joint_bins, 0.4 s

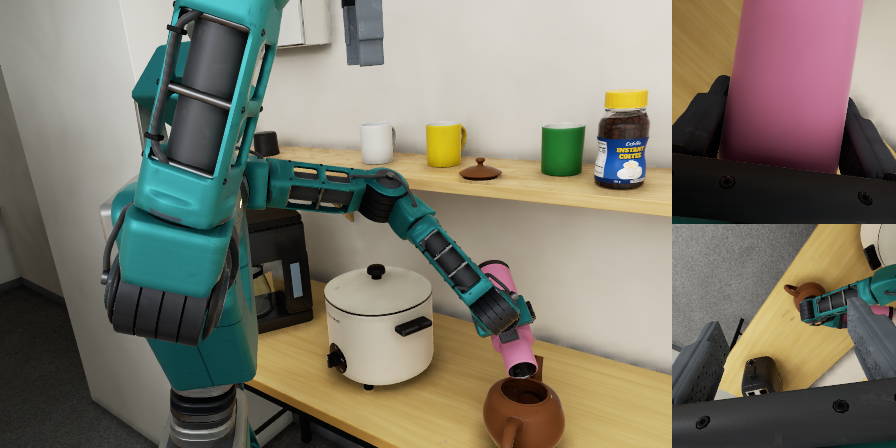R joints 159 6 -106 69 -23 109 -115, 284 8 1388, 0 0 -100, 0 100 0, 94. L joints 79 9 -119 68 44 -94 -22, 571 200 861, 44 72 -54, 89 -27 36, 77. Torso joints 233. Camera 167 -676 1394, 9 95 -31, 99 -12 -8

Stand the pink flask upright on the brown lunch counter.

128 128 128 128 128 128 128 255 127 147 140 139 133 152 129 183 128
